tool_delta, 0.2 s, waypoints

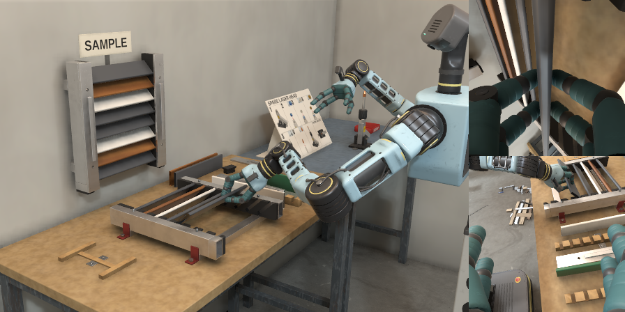R 345 372 1823, -53 48 -70, -74 13 66, 112, tips 19 -66 131, 19 66 131, -19 66 131, -19 -66 131. L -11 594 1522, -77 63 9, 55 73 -39, 4, tips 19 9 130, 19 -11 130, -19 -11 130, -19 9 130. Base. Camera 694, 0 29 96, 100 -1 0

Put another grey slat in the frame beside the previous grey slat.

R500500500 L508501525500501500496t500483492i500528483m500530482r500472482 B500500500
